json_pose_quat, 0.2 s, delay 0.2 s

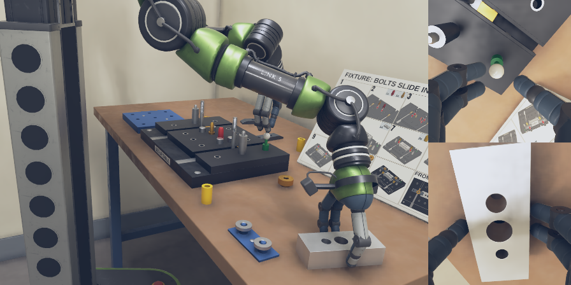R 522 -437 28, 1 1 -100, -12 99 1, 63, tips 0 -40 145, 12 40 146, -12 39 147. L 459 -19 124, 1 0 -100, 58 81 1, 29, tips 0 23 145, 12 -22 147, -12 -22 147. Base. Camera 250 -1009 413, 6 94 -33, 100 -5 5
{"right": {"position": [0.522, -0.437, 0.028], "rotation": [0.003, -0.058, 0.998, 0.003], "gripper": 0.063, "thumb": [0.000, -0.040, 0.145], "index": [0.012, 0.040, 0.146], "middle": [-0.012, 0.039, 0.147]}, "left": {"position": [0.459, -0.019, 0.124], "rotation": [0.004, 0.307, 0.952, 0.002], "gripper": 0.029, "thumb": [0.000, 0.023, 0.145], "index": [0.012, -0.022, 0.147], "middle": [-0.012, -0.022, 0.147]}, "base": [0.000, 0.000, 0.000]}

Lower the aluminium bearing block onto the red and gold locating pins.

{"right": {"gripper": 0.038, "thumb": [0.000, -0.032, 0.145], "index": [0.012, 0.031, 0.146], "middle": [-0.012, 0.031, 0.147]}, "left": {"position": [0.442, 0.052, 0.144], "gripper": 0.038, "thumb": [0.000, 0.028, 0.145], "index": [0.012, -0.027, 0.146], "middle": [-0.012, -0.027, 0.147]}}
